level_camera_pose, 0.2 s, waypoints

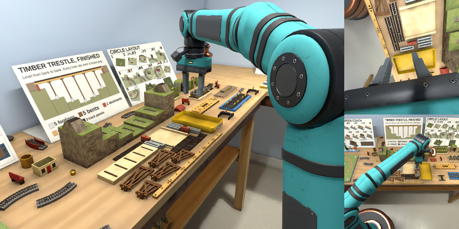R 72 267 858, 0 100 0, -84 0 54, 45. Base. Camera 445, 0 38 92, 100 1 0
R518567464500600500416500554045 B500500500

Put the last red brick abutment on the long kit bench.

done
